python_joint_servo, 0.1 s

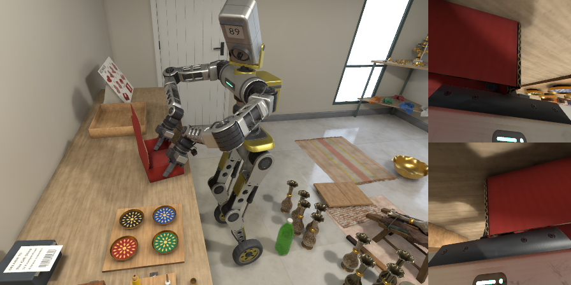R joints 81 27 -110 109 -142 69 -87, 470 -64 27, 56 4 -83, -11 99 -2, 9. L joints 86 41 -117 118 -147 70 -77, 460 166 32, 59 8 -80, -11 99 2, 10. Torso joints 445. Base. Camera 556 1011 706, -30 -80 -53, -94 33 3
right.servo_j([1.422, 0.472, -1.923, 1.906, -2.482, 1.207, -1.520])
right.gripper.move(0.009)
left.servo_j([1.498, 0.718, -2.042, 2.066, -2.567, 1.229, -1.344])
left.gripper.move(0.010)
torso.move(0.445)
base.move(0.000, 0.000, 0.000)

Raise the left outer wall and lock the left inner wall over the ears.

right.servo_j([1.405, 0.462, -1.942, 1.902, -2.545, 1.217, -1.494])
right.gripper.move(0.007)
left.servo_j([1.464, 0.691, -2.059, 2.023, -2.589, 1.217, -1.336])
left.gripper.move(0.008)
torso.move(0.443)
